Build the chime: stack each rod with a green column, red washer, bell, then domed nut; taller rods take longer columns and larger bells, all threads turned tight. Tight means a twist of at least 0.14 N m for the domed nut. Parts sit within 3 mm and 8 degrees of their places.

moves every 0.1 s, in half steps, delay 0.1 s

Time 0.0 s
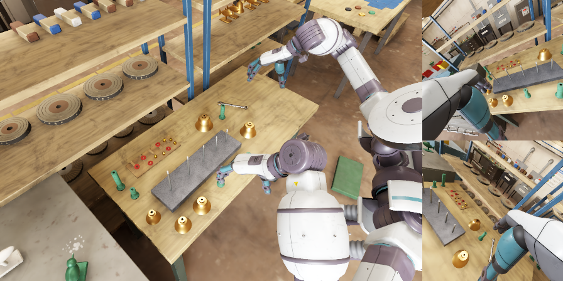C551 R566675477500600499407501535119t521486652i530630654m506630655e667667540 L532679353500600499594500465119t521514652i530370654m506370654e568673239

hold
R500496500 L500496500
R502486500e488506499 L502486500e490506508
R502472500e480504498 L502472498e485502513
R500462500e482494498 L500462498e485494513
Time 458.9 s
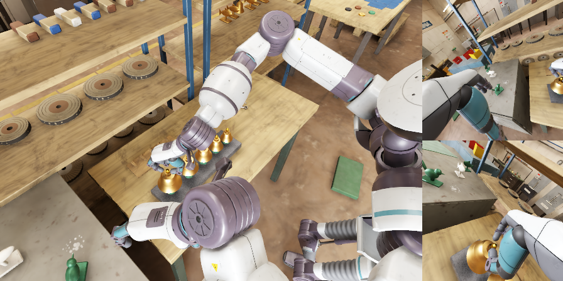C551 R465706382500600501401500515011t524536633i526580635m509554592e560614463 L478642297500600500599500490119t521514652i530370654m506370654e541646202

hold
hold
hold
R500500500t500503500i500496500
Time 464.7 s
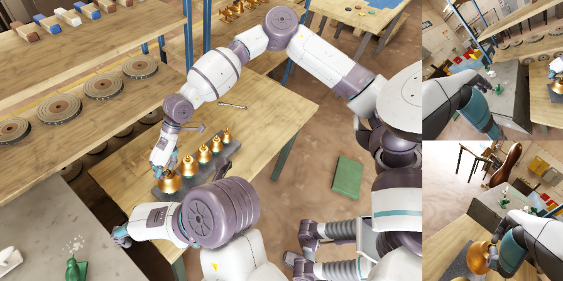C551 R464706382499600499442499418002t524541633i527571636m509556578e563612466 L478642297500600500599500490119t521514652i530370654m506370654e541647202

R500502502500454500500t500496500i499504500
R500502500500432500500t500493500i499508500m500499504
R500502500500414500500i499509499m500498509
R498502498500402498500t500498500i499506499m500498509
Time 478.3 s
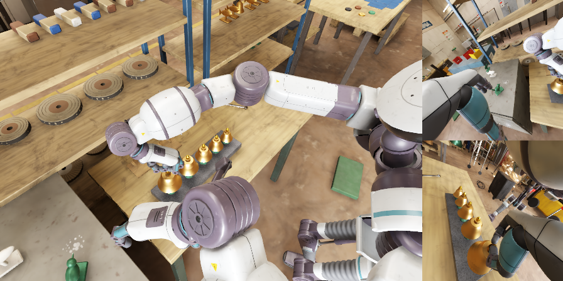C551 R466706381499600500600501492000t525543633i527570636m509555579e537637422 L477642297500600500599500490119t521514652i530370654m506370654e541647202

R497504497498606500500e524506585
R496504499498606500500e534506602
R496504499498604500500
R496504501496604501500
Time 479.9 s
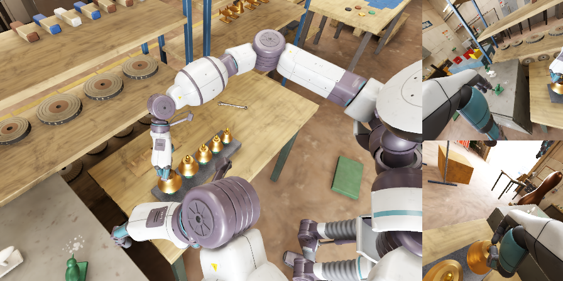C551 R465706381500600500488500401000t524542633i527570636m509556578e557632465 L478642297500600500599500490119t521514652i530370654m506370654e541647202

hold
R498504500t500504498i501494497
R498504500500498500500t500499500i500499500
R498504502500494500500i500501500
R498504502500488500500t500499500
R498504502500470500500t500498500i500502500
R500502500500448500500t500498500i500502500
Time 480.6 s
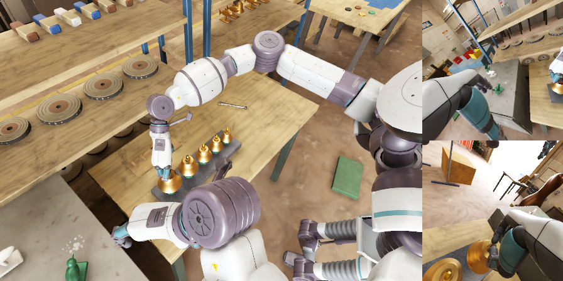C551 R465707381499600500493500400002t524542633i527571636m509556578e556633464 L478642297500600500599500490119t521514652i530370654m506370654e541647202

R500504500500424500500t500495500i499506500m500500501
R500502498500406498500t500494500i499510499m500499506
R500502498502398498500t500496500i499510499m500499507
R501500496502398498500t500499500i500504499m500500507
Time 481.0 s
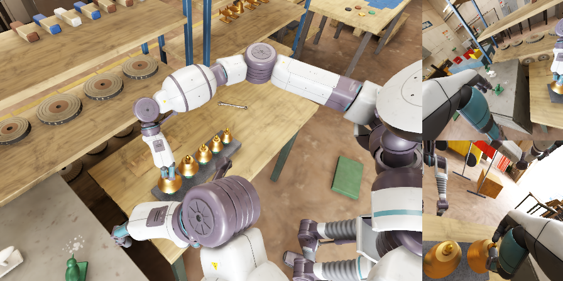C551 R465707382499600498543499409009t524537633i526577636m509556580e548640452 L478642297500600500599500490119t521514652i530370654m506370654e541647202

R501500496502396498500i500499500m500500507
R502500498504396499500m500500507
R502498498506396501500m499499505
R500498498504398501500e482470424
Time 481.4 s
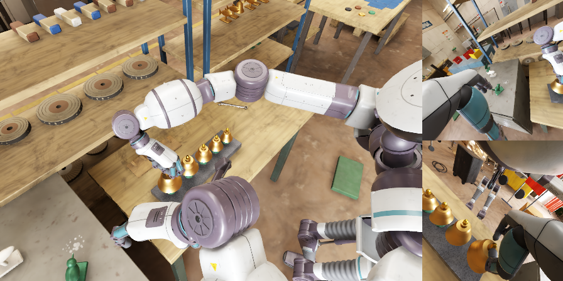C551 R465707381499600497593500463012t524536633i526581635m509555590e539642430 L477642297500600500599500490119t521514652i530370654m506370654e541647202

R500500498504398499500m500500501e489456438
R502498500506396501500m500500501
R502498500504396501500
R502496502504396501500e506480518
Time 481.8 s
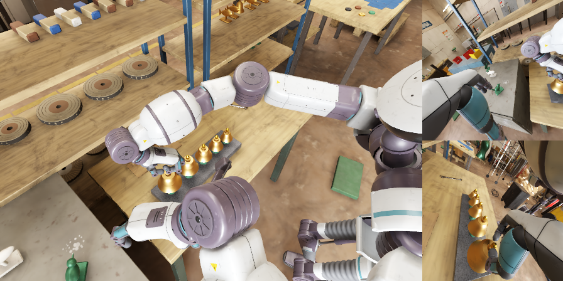C551 R466707381500600498593501536011t524536633i526580635m509555592e536634419 L477642297500600500599500490119t521514652i530370654m506370654e541647202

R499498504503396503500
R500500502502398502500e519436533
R500498502502398502500e524412530
R502498500502396500500
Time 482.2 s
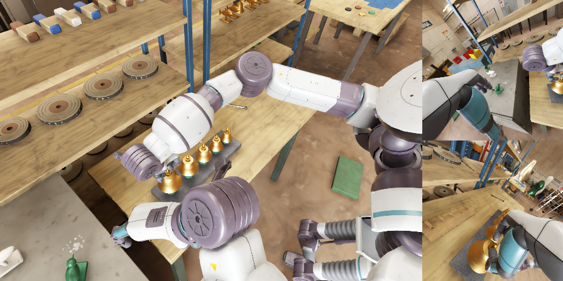C551 R466707381500600499544501590011t524536633i526580635m508554593e538626424 L477642297500600500599500490119t521514652i530370654m506370654e541647202

R502498502500396500500
R500500502498398502500e537470582
R499498504497398503500
R502500502498400502500
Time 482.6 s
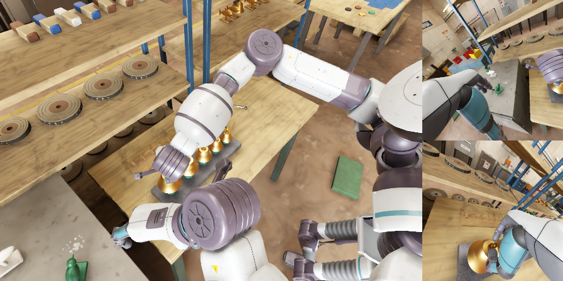C551 R465707381501600500470500596011t524536633i526580635m508554593e545615436 L478642296500600500599500490119t521514652i530370654m506370654e541646202

R500494502498412502500
R502500500498432502500
R500500500497462503500
R498500500498486502500
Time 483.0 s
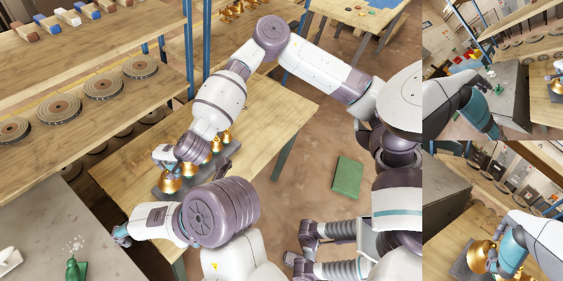C551 R466707382501600501420500560011t524536633i526580635m508554593e553612451 L478642297500600500599500490119t521514652i530370654m506370654e541647202

hold
hold
Rt500501500i500498500
Rt500504500i500495500
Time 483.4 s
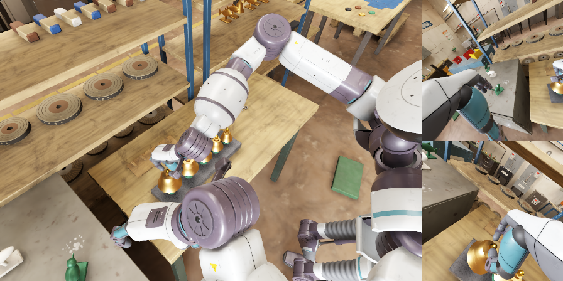C551 R465707382501600500416500555011t524536633i526580635m508554593e554613453 L477642297500600500599500490119t521514652i530370654m506370654e541647202

R500500502500502500500
R500502502500504500500i501495500
Rt500503500i501495500
R498502500500504500500i501495500
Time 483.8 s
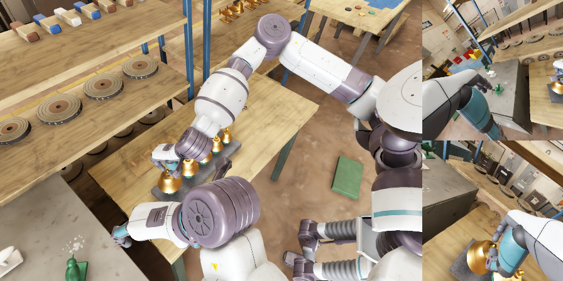C551 R465707382500600500417500556005t524540633i526575635m508554593e554613453 L478642297500600500599500490119t521514652i530370654m506370654e541647202

R498500500500506500500t500503500i500495500
R500500500500514500500t500499500i500495500
R500500500500524500500t500500499i500499500
R500502500500540500500t501508496i501493496m500500498
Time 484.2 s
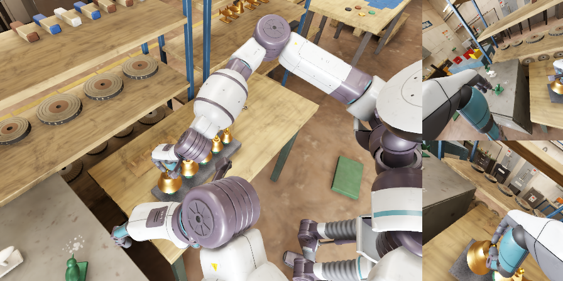C551 R465707382500600500421500561001t524541634i527570636m508554593e553613452 L478642297500600500599500490119t521514652i530370654m506370654e541647202

R502502500500560500500t502516492i503487491m500499496
R502502498502584498500t503521489i504481487e462510424
R502502498502602498500t502520490m500500496
R500502498502610498500t502521490i504480487m500500496
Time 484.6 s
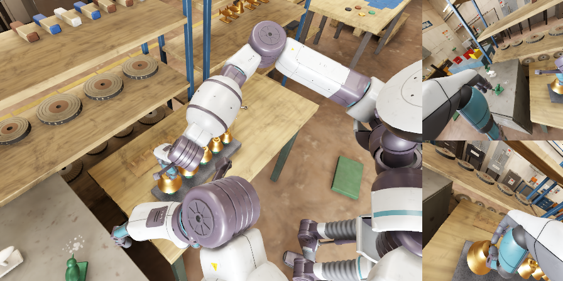C551 R465707382500600499453501588000t525542633i528570636m508554589e547615442 L478642297500600500599500490119t521514652i530370654m506370654e540647202

R500502498502610498500m500500496
R501502496502610498500m500500496
R501502496500612498500e471580448
R500502498500612498500m500500496e479564456
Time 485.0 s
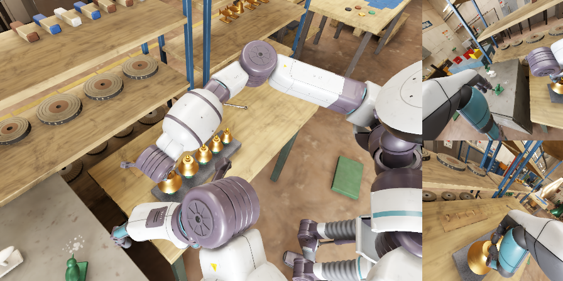C551 R466707382500600499531501595000t525543633i527570636m508554585e540624427 L477642297500600500599500490119t521514652i530370654m506370654e540647203

R500504498500608498500e485534458
R501504496502590498500m500501497e492516470
R500504498500568498500
R500504498500538500500
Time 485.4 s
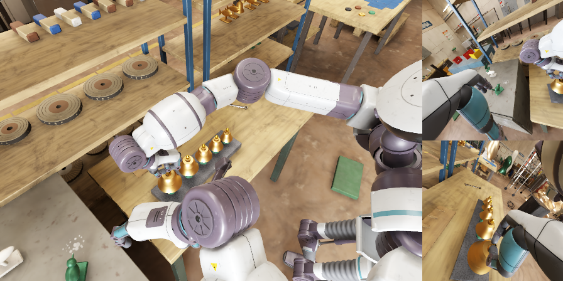C551 R466707381500600500588501548000t525543633i527571637m508554581e536633419 L477642297500600500599500490119t521514652i530370654m506370654e540647202

R500502498500514500500i505479485m500501498
hold
hold
R500502498498520500500
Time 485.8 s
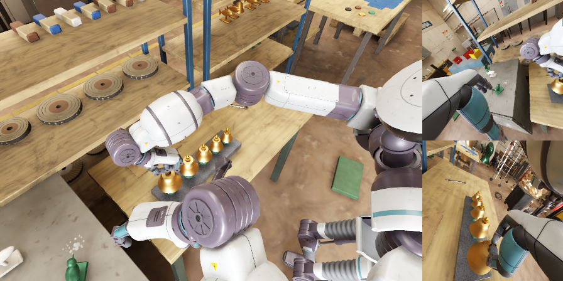C551 R466707381500600500595500532000t525543633i527571637m508556578e536634419 L477642297500600500599500490119t521514652i530370654m506370654e541647202

R500502498498540500500
R498500498500548500500e501530515
R500500498500546500500
R500500498498530500500
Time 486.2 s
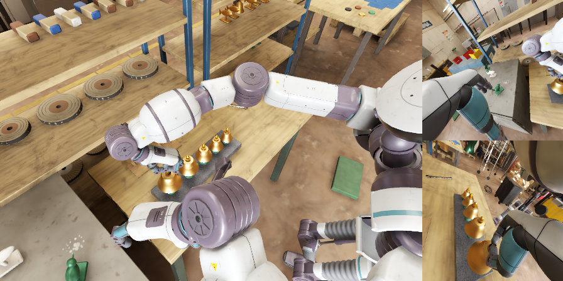C551 R466707381500600500600500510000t525543633i527571637m508556578e536638421 L477642297500600500599500490119t521514652i530370654m506370654e541647202

hold
hold
hold
hold
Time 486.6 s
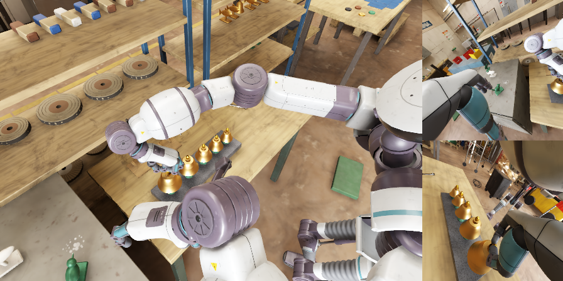C551 R466707381500600499600500497000t525543633i527571637m508556578e537640423 L477642297500600500599500490119t521514652i530370654m506370654e541647202

R500500498500520500500t501519490i505478485
R498500498500540500500
R498500498500548500500
R498500498500544500500
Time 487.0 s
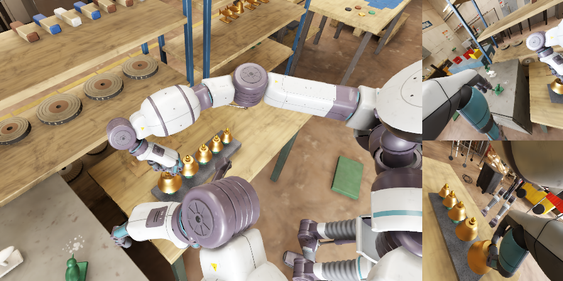C551 R466707381500600500598500478000t525543633i527571637m508556578e537640425 L477642297500600500599500490119t521514652i530370654m506370654e541647202

R498500498500530500500
hold
hold
hold
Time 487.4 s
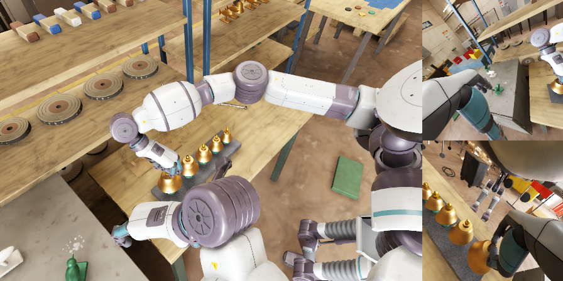C551 R466707381500600500592500461000t524543633i527570637m508556578e538641429 L478642297500600500599500490119t521514652i530370654m506370654e541647202

hold
R498500498500514500500
R498500498500530500500
R498500498500536500500
R498500498498534502500
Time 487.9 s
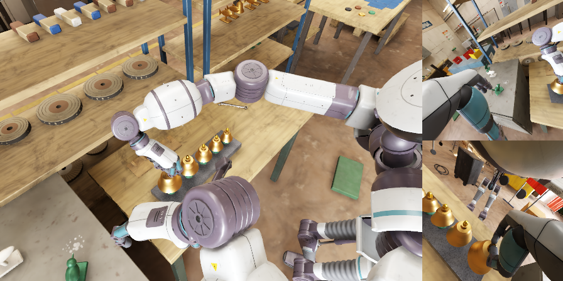C551 R466707381500600500588500452000t524543633i527570637m508556578e539641432 L478642297500600500599500490119t521514652i530370654m506370654e541647202

R498500498498522502500
hold
hold
hold
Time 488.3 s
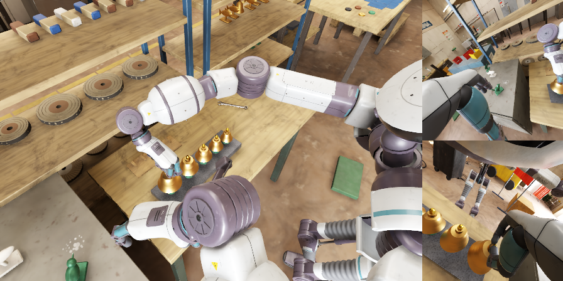C551 R466707381500600499579500438000t524543633i527571637m508556578e541642437 L478642297500600500599500490119t521514652i530370654m506370654e541647202

hold
hold
R498500498500514500500i505478483
R497500495500530500500
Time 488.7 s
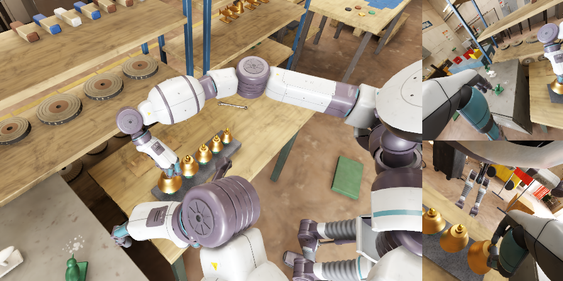C551 R466707381500600499578499438000t524543633i527570637m508556578e541642437 L478642297500600500599500490119t521514652i530370654m506370654e541647202

R498500498500536500500e514494536
R498500498500534500500
R497500497500522500500
hold
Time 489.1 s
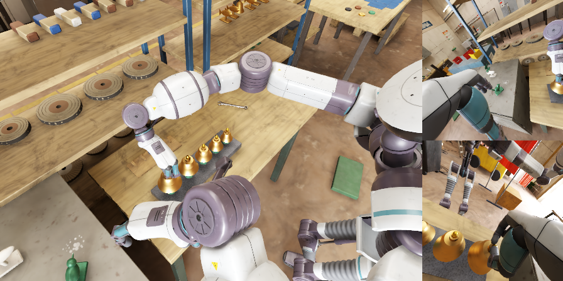C551 R466707381500600500561500421000t522543633i527570637m508556578e544641444 L478642297500600500599500490119t521514652i530370654m506370654e541647202

hold
hold
hold
R497500495500516500500
R497500497500530500500
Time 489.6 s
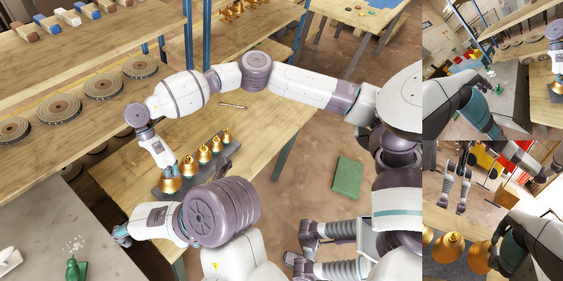C551 R466707381500600499560499420000t522543633i527570637m508556578e545641446 L478642297500600500599500490119t521514652i530370654m506370654e541647202

R495500497500536500500
R495500497500536500500
R495500497500524500500t506519491
hold
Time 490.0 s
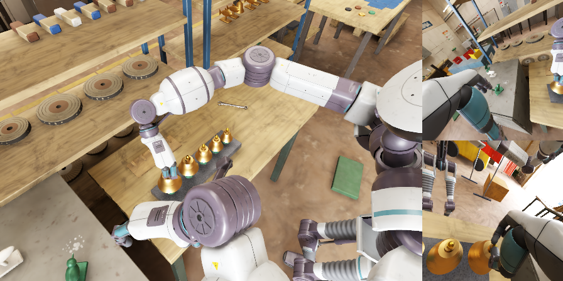C551 R466707381500600500540500408000t520543633i528570636m508556578e548640452 L478642297500600500599500490119t521514652i530370654m506370654e541647202

hold
hold
Rt508520491
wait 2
R498502500
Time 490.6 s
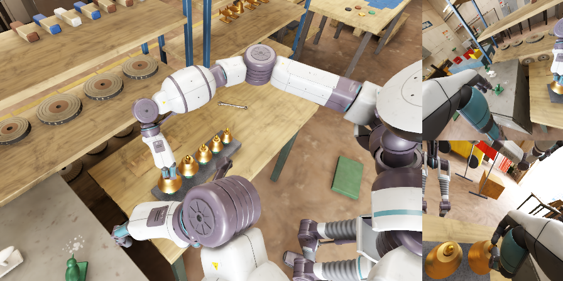C551 R466707381500600500536500407000t519542633i528570636m508556578e549640454 L478642297500600500599500490119t521514652i530370654m506370654e541647202

hold
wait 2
R500500500t509520491
hold
hold
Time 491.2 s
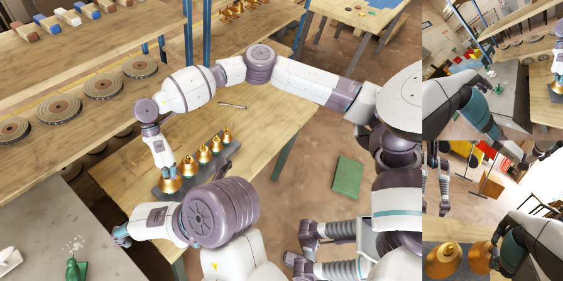C551 R466707381500600500536500407000t519542633i528570636m508556578e549640454 L477642297500600500599500490119t521514652i530370654m506370654e541647202

hold
R500500500
hold
Rt510520491
hold
Rt508517493i503483488
R498500500t502507498i501493496
R494500499t499500500i500501500
R494502499500498502500t498499500
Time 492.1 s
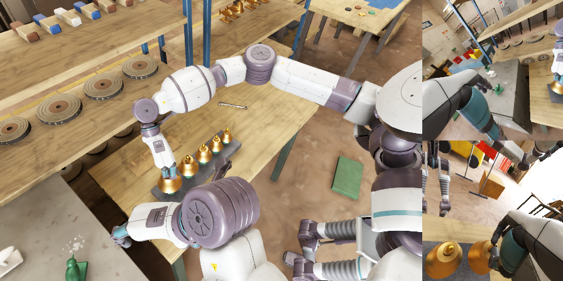C551 R466707381500600500536500407000t521542634i528570636m508556578e549640454 L477642297500600500599500490119t521514652i530370654m506370654e541647202

R494502499500496502500t499498500i500501500
R496502499500488500500i500501500
R498502502500480498500t500496500i500503500
R500502500500476500500t501494500i499508499m500499504
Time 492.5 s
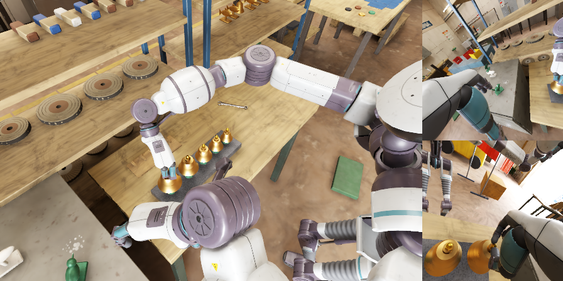C551 R465707381499600499540500408002t520541634i528572637m508556578e548640453 L478642297500600500599500490119t521514652i530370654m506370654e541647202

R502502500500474500500t503494500i498511499m500499507
R502500500500474500500t503497500i498507499m500500507
R500500500502476498500t503500500i499502500m500500508
R500500500502484498500i500499500m500500507
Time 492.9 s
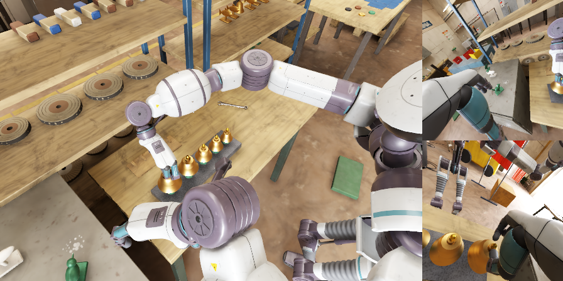C551 R465707381499600498556499417013t522535634i526582636m508555584e545642447 L477642297500600500599500490119t521514652i530370654m506370654e541647202

Rm500499506
R500500500
Rm500500502
Ri500498500
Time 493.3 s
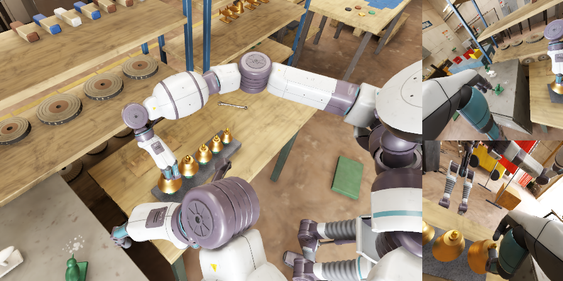C551 R465707381500600499562499422011t524536633i526581636m508554592e544642444 L477642297500600500599500490119t521514652i530370654m506370654e541647202

R500500500500502500500t500504500i500495500
R500500498500504500500i500495500
Ri501495500
R500500500t501502500i501494500
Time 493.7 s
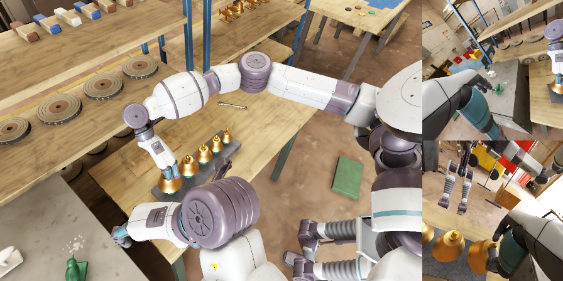C551 R465707381500600500561499421007t524538634i526577636m508554593e544642445 L477642297500600500599500490119t521514652i530370654m506370654e541647202

Rt501502500i501495500
Rt500503500i500495500
Rt500504500i501495500
Rt500504499i500499499
